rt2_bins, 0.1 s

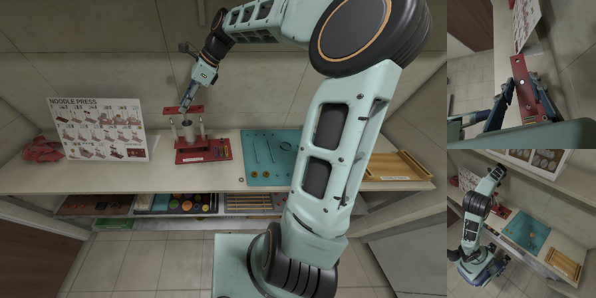R 504 298 293, -7 57 -82, 99 13 0, 39. Base. Camera -2 137 616, 65 1 -76, 2 -100 0

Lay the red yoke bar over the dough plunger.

0 128 128 126 128 128 128 197 128 128 128
